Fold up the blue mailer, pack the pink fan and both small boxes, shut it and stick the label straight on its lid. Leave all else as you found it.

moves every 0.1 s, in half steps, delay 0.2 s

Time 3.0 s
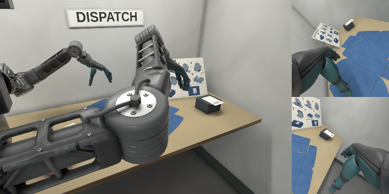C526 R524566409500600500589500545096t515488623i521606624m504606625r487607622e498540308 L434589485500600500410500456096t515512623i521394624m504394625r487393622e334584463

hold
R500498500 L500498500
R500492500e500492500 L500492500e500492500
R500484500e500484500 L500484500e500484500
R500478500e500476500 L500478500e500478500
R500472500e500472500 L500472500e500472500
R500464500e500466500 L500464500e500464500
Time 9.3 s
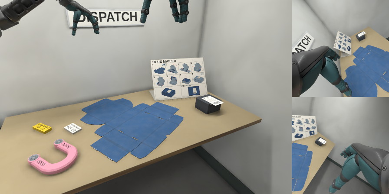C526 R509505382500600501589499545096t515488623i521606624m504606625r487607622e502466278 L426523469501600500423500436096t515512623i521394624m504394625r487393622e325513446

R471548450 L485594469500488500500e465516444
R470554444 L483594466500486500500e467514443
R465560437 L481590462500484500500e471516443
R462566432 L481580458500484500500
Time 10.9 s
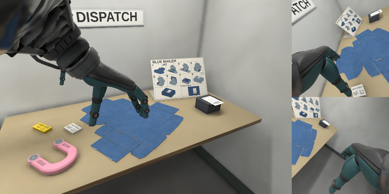C526 R483555336500600501589500545096t515488623i521606624m504606625r487607622e489477243 L413569442500600500455500411096t515512623i521394624m504394625r487393622e311523408

R507510477494502499500e530412556 L497504495500498500500e499498498
R506506482e518442543 L497504495500498500500
R499506491e512460535 L497502495500498500500
R499506494498502501500e508476528 L496502493500496500500
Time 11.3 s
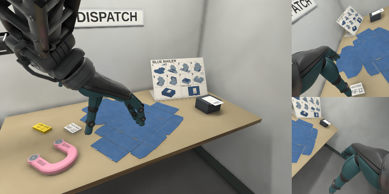C526 R482558334500600500589500545096t515488623i521606624m504606625r487607622e496460255 L412569440500600500457500410096t515512623i521394624m504394625r487393622e310523407

Re504490514 L497504492
R499500498 L497504495500498500500
L497504495500498500500
L499504494500498500500
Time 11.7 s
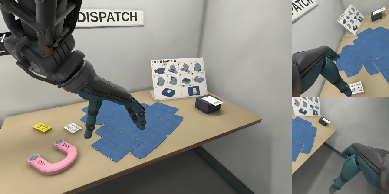C526 R482559333500600500590500544096t515488623i521606624m504606625r487607622e497457258 L411570439500600500459500409096t515512623i521394624m504394625r487393622e310523405

L499504494500498500500
L497502495500498500500
L498502497500498500500
L499500498
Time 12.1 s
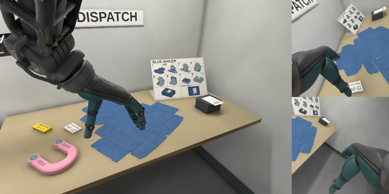C526 R482558333500600500590501544096t515488623i521606624m504606625r487607622e497457258 L411571438500600500460500408096t515512623i521394624m504394625r487393622e310523404

hold
hold
L483526466500486500500
L468552433500472500500
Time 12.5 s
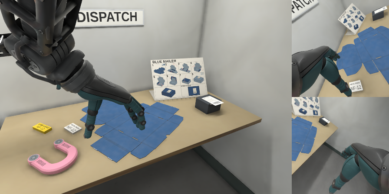C526 R482558333500600500590501544096t515488623i521606624m504606625r487607622e497457258 L411571437500600500461500408096t515512623i521394624m504394625r487393622e310523403

L460562417500468500500e493492413
L463554426500470500500e496490425
L477532455500480500500
L492512484
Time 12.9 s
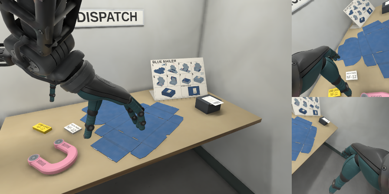C526 R482559333500600500590501544096t515488623i521606624m504606625r487607622e497457258 L403582422500600500482500402096t515512623i521394624m504394625r487393622e308522386

hold
hold
hold
R498502501
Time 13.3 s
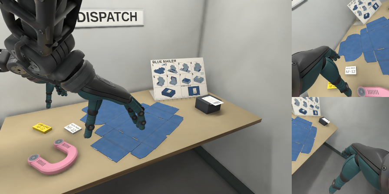C526 R482558333500600500590501544096t515488623i521606624m504606625r487607622e497457258 L402584420500600500485500401096t515512623i521394624m504394625r487393622e308522384

R497504502500502504500 L500500500
R492506503503504508500
R488508503502508511500
R482510504502512515500
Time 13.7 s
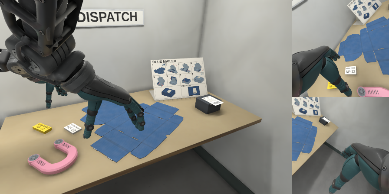C526 R480559333496600501591504542096t515488623i521606624m504606625r487607622e497457258 L402584420500600500485500401096t515512623i521394624m504394625r487393622e308522384

R479512508504514518500
R475516509505516523500
R469516510505520527500e497528495
R464514513506524529500
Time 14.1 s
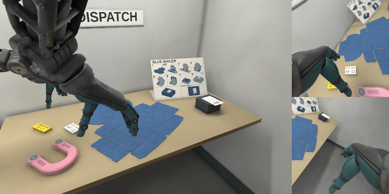C526 R476562335483598504593515534096t515488623i521606624m504606625r487607622e498460258 L402584420500600500485500401096t515512623i521394624m504394625r487393622e308522384

R460514515507528534500
R458514519507532538500e498528497
R454510521508534540500e494536490
R452506525508538542500e493538485
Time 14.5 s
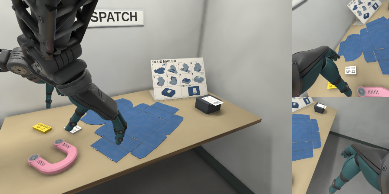C526 R466565339461591515592537515096t515488623i521606624m504606625r487607622e497466257 L402584420500600500485500401096t515512623i521394624m504394625r487393622e308522384

R452502530508542547500e493536488
R451498535507546550500e492538491
R455492537507550552500e489540486
R460484542505554558500e487538482
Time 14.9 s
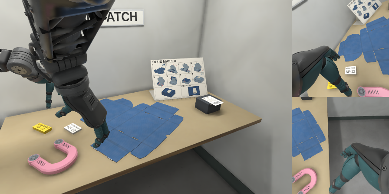C526 R453564347438569539571570489096t515488623i521606624m504606625r487607622e496475255 L402584420500600500485500401096t515512623i521394624m504394625r487393622e308522384

R466478544505556561500e484540482
R473472547503560562500e481542481
R486470549502564564500e480538479
R498464550502566567500e478536480
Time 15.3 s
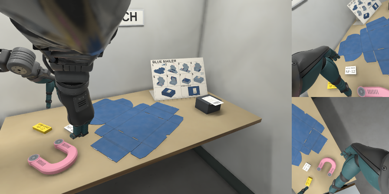C526 R447559357436541565529591471096t515488623i521606624m504606625r487607622e492484252 L402584420500600500485500401096t515512623i521394624m504394625r487393622e308522384

R514462548500568568500e475536475
R530462545498570572500e471536473
R544462541498572577500e469536472
R558462537499574578500e468532471
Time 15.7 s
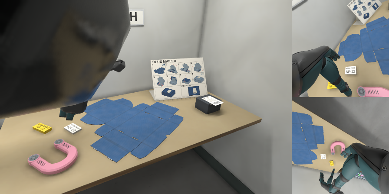C526 R450550369463514592464589472096t515488623i521606624m504606625r487607622e487491247 L402584420500600500485500401096t515512623i521394624m504394625r487393622e308522384

R567462529498574579500e468530471
R572460521501572582500e466528472
R568462514504568582500e463530474
R556468510506560578500e460534478
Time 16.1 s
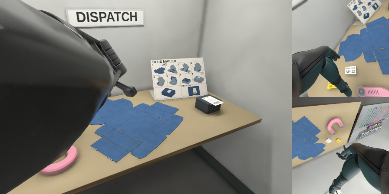C526 R469540376518509598410542513096t515488623i521606624m504606625r487607622e480498241 L402584420500600500485500401096t515512623i521394624m504394625r487393622e308522384

R536480506507552568500e458538482 L500500500
R518492503507544560500e455542485
R504502500507538552500
R500508496507536550500
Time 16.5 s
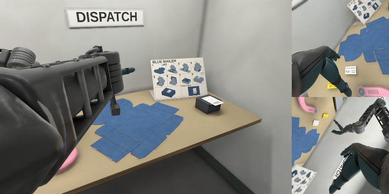C526 R477537377544520588411499545096t515488623i521606624m504606625r487607622e472505237 L402584420500600500485500401096t515512623i521394624m504394625r487393622e308522384

R503514489506536551500
R506518482503538550500
R509522476502538548500
R510528470502538548500
